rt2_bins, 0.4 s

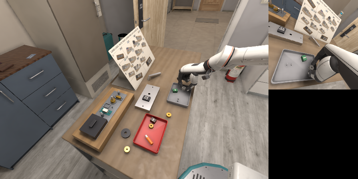R 500 -378 33, 1 0 -100, 93 -36 2, 8, tips 21 45 176, 22 88 178, 9 61 98, -14 57 87, -30 57 78. Base. Camera 444 241 581, 41 -58 -70, -85 -53 -7

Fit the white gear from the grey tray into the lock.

0 153 159 155 128 128 134 255 128 128 128 128 128 128 128 129 125 128 129 126 127 129 126 128 128 128
